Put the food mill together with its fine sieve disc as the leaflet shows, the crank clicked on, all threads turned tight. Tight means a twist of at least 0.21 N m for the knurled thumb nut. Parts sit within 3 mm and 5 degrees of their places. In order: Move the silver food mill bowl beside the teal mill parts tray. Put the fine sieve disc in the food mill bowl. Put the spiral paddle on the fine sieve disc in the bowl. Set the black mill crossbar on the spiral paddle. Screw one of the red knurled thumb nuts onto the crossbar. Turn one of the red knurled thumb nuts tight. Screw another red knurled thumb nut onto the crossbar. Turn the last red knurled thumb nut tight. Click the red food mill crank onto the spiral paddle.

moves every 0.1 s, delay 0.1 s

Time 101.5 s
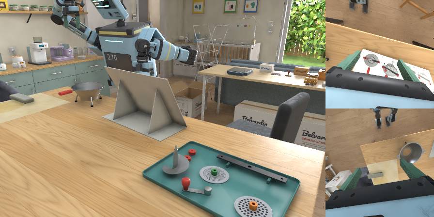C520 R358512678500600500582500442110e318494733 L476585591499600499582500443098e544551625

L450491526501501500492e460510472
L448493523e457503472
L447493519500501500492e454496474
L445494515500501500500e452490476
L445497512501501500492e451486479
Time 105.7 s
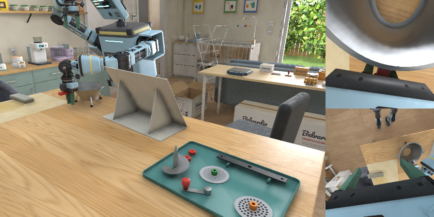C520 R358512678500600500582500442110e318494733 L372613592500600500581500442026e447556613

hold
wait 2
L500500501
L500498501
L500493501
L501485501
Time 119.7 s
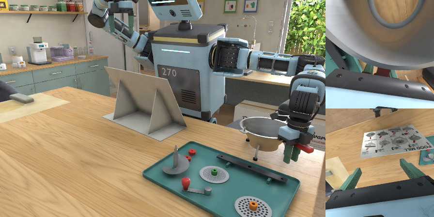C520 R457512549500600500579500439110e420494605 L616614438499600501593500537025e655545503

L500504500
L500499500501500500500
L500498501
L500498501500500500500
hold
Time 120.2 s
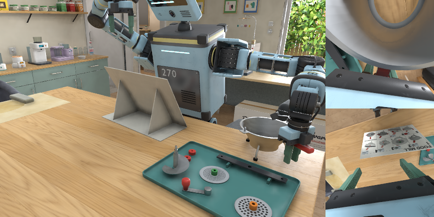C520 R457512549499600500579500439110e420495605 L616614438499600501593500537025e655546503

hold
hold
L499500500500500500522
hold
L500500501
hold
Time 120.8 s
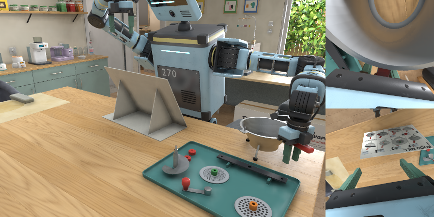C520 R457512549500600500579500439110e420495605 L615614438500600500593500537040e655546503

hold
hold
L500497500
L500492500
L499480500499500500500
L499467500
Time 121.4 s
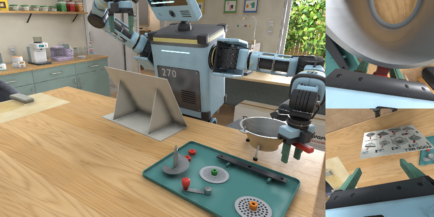C520 R457512549500600500579500439110e420495605 L616612438500600501593500537047e655546503

L498455499
L495449499
L485458498
L473472496501500499497
L459489492
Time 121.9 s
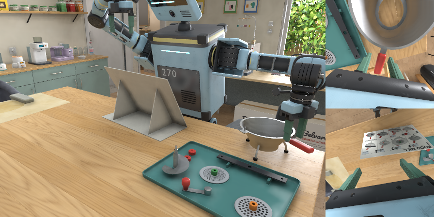C520 R457512549500600500579500439110e420495605 L613590438499600499593501537047e655544502

L449502490500500500500
L445511491
L444516491500500500495e470489471
L445518491e465490471
L445518490
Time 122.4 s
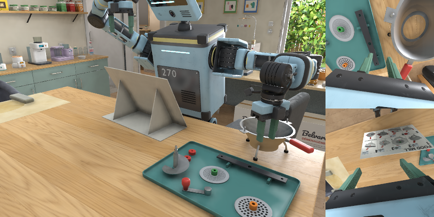C520 R457512549500600500579500439110e420495605 L586591433501600500593499537039e641540487

L445522491
L446521490499500500496
L449521491
L455521493
L467520495
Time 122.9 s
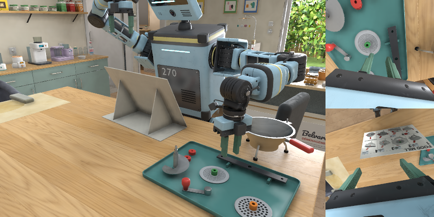C520 R457512549500600500579500439110e420494605 L556602428501600500593499537035e618539473

L482517497
L493511498e493501498
L498505499e498498499
L501502500
hold
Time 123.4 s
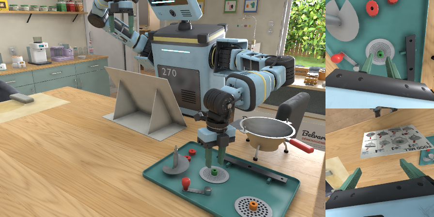C520 R457512549500600500579500439110e420495605 L546609426501600500593499537035e609541469

hold
hold
L501502500
L501505499
L501511499501500501500
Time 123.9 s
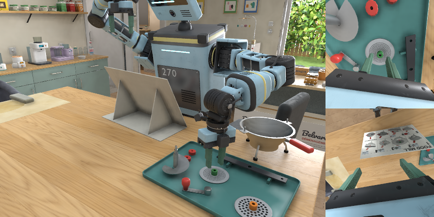C520 R457512549500600500579500439110e420495605 L547610426501600499593500537035e609541469

L501516500
L501515500
L500511500
L500506500
L500503500
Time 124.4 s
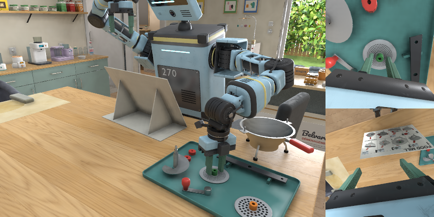C520 R457512549500600500579500439110e420495605 L547616426500600500593500537035e608544469

hold
hold
L500500500500500500464
hold
hold
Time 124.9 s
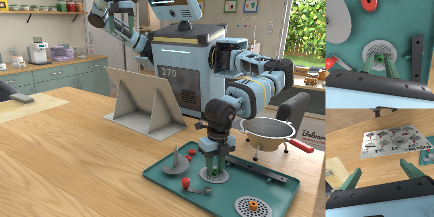C520 R457512549500600500579500439110e420495605 L547617426500600500593500537024e608544469

hold
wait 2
L500497500
L501492500
L504479503
L510468508
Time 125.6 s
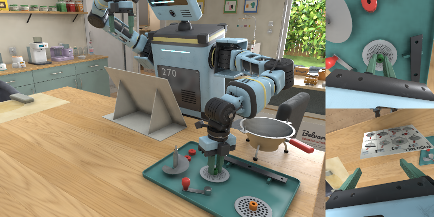C520 R457512549500600500579500439110e420495605 L547616426500600500593500537019e609543469

L520459514
L529456521e536485515
L534457525e541487520
L538461527
L542470530
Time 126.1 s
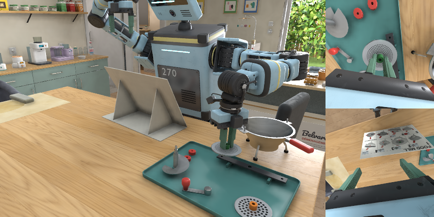C520 R457512549500600500579500439110e420494605 L559595435499600499593501537019e625537476

L544478532
L548486535
L550494536
L550499536
L548503535e535519546
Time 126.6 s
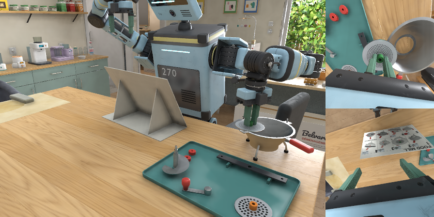C520 R457512549500600500579500439110e420495605 L584584452499600499593501537019e648541494

L542510530
L533516524
L520521515
L509521506
L502514501
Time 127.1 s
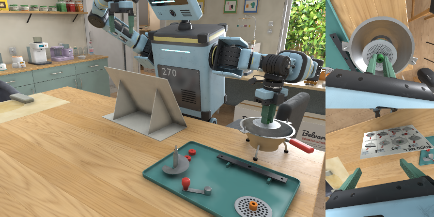C520 R457512549500600500579500439110e420494605 L604591467500600500593500537019e662548515

L501507500
L500502500
hold
hold
hold
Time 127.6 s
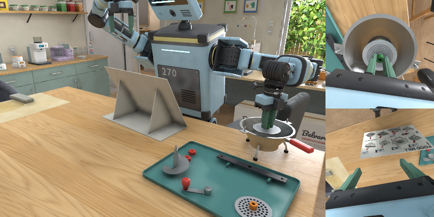C520 R457512549500600500579500439110e420494605 L604595467500600500593500537019e662548517

L500502500
L500506500
L500515501
L500523502e501503503
L500525502
L500522500
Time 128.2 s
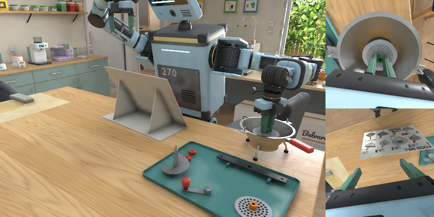C520 R457512549500600500579500439110e420494605 L604601467500600500593500537019e663549517

L500518500
L500513500
L500508501
L500505500
hold
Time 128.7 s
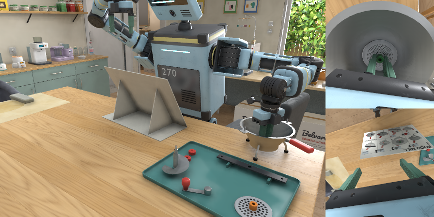C520 R457512549500600500579500439110e420494605 L604610467500600500593500537019e663548517

L500501500
hold
hold
L500500500500500500517
hold
hold
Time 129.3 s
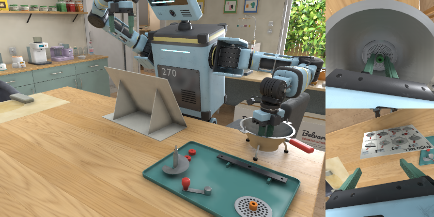C520 R457512549500600500579500439110e420495605 L604610467500600500593500537034e663548517

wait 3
L500498500
L500494500
L500483500
L499471500e500504501
L496459499
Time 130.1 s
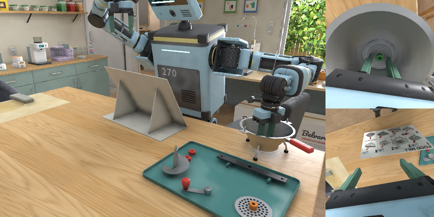C520 R457512549500600500579500439110e420495605 L604607467500600500593500537036e663548518

L492455496
L482464492
L472477488
L461488484
L452494481500500500497
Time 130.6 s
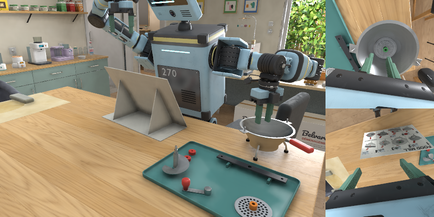C520 R457512549499600500579500439110e420495605 L597587464500600500593500537036e658546509

L448498479
L447499479
L448501479e459484462
L449501479
L448500478499500500500
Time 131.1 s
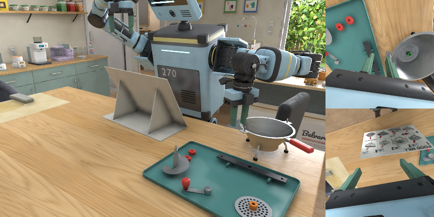C520 R457512549499600500579500439110e420495605 L569586453500600501593500537033e639538485

L448501479
L448501479
L448501479
L448501479e447493484
L449502479e446494488
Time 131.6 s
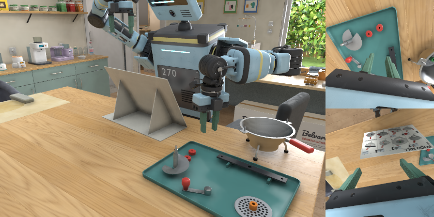C520 R457512549499600500579500439110e420495605 L541586442500600500593499538033e612533471

L452504480e448499492
L458508483e452503495
L471511487
L484511492
L495508496
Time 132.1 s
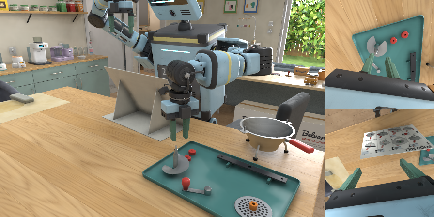C520 R457512549500600500579500439110e420494605 L517589433500600501593499537033e585532467

L499504499
L501502500
hold
hold
hold
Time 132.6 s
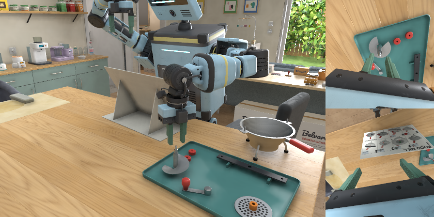C520 R457512549500600500579500439110e420494605 L515592432500600500593500537033e584534467

L500502499
L499506500
L499515500
L500523500
L500527500
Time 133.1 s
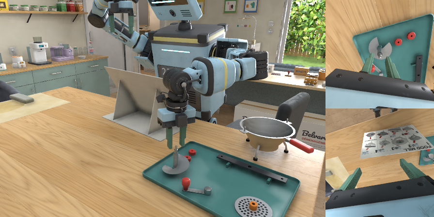C520 R457512549500600500579500439110e420494605 L515596432500600500593500537033e583535467

L500525500
L500518500
L500512500
L500506500
L501503500
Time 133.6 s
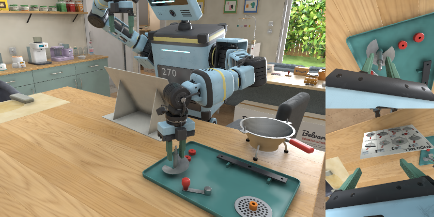C520 R457512549500600500579500439110e420494605 L515607432500600500593500537033e583541466

hold
L500501500500500500467
hold
hold
hold
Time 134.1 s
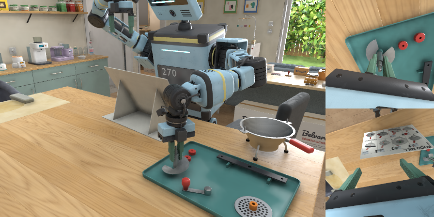C520 R457512549500600500579500439110e420494605 L515607432500600500593500537016e583541466

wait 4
L500497500
L500492500e500493500
L501481500e501488500
L503471501e505486500
L513468505500499500500e517485501
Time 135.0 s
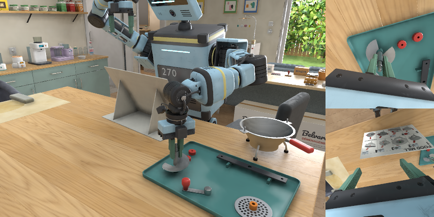C520 R457512549500600500579500439110e420494605 L515601431500600500593500537016e584537466

L525470510500497500500
L537473515500491500500
L545480518501486500500
L548482519501481500500
L547481519501478499500
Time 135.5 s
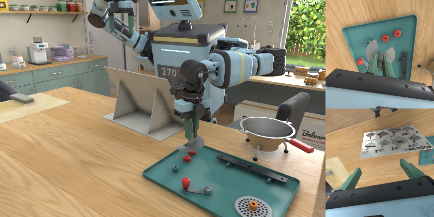C520 R457512549500600500579500439110e420494605 L530588438500600499587501549016e602532468

L547481519501477499500
L546481519501476500500e545497519
L547483519500476500500
L548486519500476499500
L549489519501476499500
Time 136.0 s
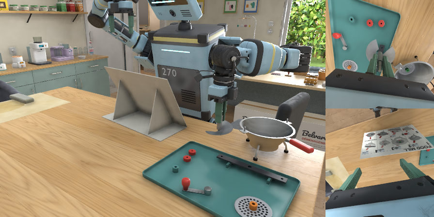C520 R457512549500600500579500439110e420495605 L556578448499600500559501581016e627532478

L549492519501476500500
L550495520500477500500
L550499520501480499500
L551501521501484499500
L550503520500489499500
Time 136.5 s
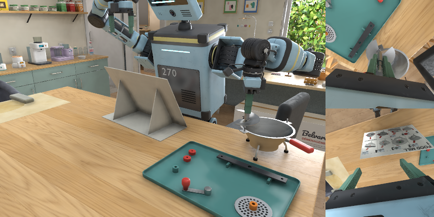C520 R457512549500600500579500439110e420494605 L583575459499600500521500598016e648540494

L543508517500494500500e524521537
L533515513e517515532
L520528508
L511537505
L505532502
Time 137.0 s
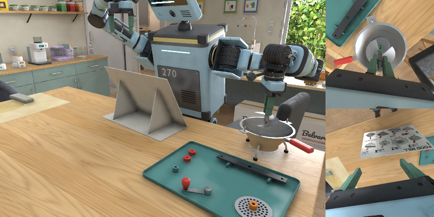C520 R457512549500600500579500439110e420495605 L603583467500600500510500599016e661549513

L502523500
L500513500
L500506500
hold
hold
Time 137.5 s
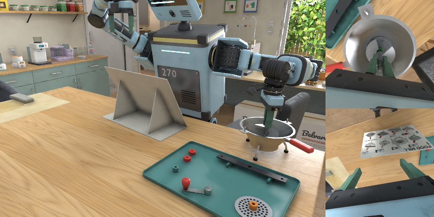C520 R457512549500600500579500439110e420495605 L604594467500600500510500599016e662549517

hold
L499500500500499499500
L499502500500498499500
L499504501
L500505501
L500505500
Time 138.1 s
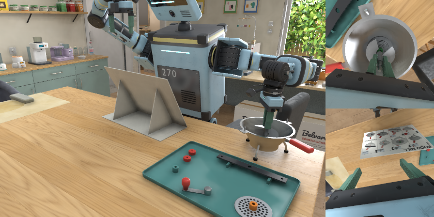C520 R457512549500600500579500439110e420495605 L604595467501600500509500600016e662549517

L500505500
L500505500
L500505500
L500506500
L500506501
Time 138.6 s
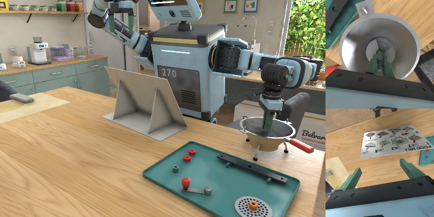C520 R457512549500600500579500439110e420495605 L604598467500600500509500600016e662549517

L500505500
L500504500
L500503500
hold
L500500500
hold
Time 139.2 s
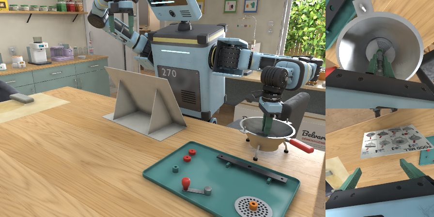C520 R457512549500600500579500439110e420495605 L604600467500600500509500600016e663548517

hold
hold
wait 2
L500500500500500500518
hold
hold
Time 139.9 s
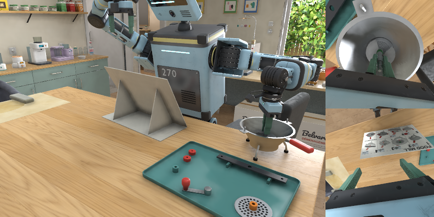C520 R457512549500600500579500439110e420495605 L604600467500600500509500600016e663548517

hold
hold
hold
L500497500
L500492500
L500479500500501500500
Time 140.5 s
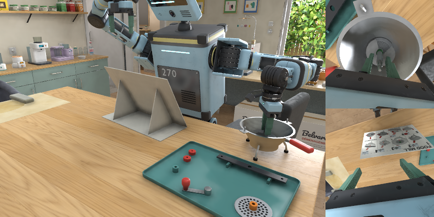C520 R457512549500600500579500439110e420495605 L604599467501600500509500600034e663548517

L499467498500503500500
L495463492500506500500
L492468484500510500503
L487484473501513500500
L482500463501515500500
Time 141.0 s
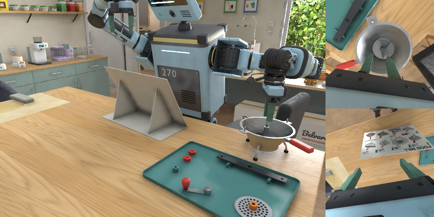C520 R457512549500600500579500439110e420495605 L602583463500600500520500598037e660546512

L478510456500518500500
L477515452500520500504
L477520452500520500500
L477526453499520501500
L480534460499516501500
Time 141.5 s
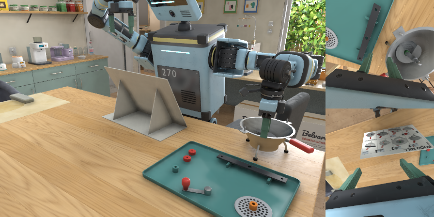C520 R457512549499600500579500439110e420495605 L590590438500600501552499585041e647541492

L485539467499511500500e475499478
L491534479499506500500
L496525489
L499516497
L500508499499500500500
